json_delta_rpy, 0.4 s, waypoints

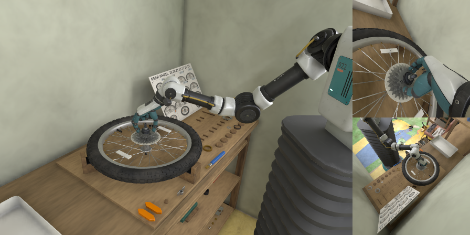R 599 -371 937, 1 -2 -100, 100 0 1, 52, tips 15 13 124, 23 81 126, 6 80 126, -10 41 62, -22 39 56. Base. Camera 554 583 1477, -8 -89 -45, -100 7 4

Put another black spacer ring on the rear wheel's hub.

{"arm": {"position": {"x": 1.0, "y": -0.2, "z": 53.1}, "thumb": {"thumb_x": 0.2, "thumb_y": -0.6, "thumb_z": 0.0}, "index": {"index_x": 0.0, "index_y": -0.5, "index_z": 0.0}, "middle": {"middle_x": 0.0, "middle_y": 0.3, "middle_z": 0.0}, "ring": {"ring_x": 0.1, "ring_y": -0.8, "ring_z": 3.0}, "little": {"little_x": 0.9, "little_y": 0.0, "little_z": 2.6}}}
